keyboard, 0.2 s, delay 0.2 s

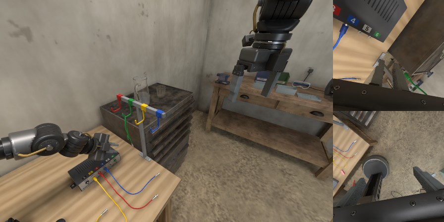R 239 154 339, 0 100 0, 96 0 29, 110. L -259 500 453, 38 74 56, 9 -63 77, 20. Base. Camera 635, 0 53 85, 100 0 0

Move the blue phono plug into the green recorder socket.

L> a3 f10 s10 k2 e2 j8
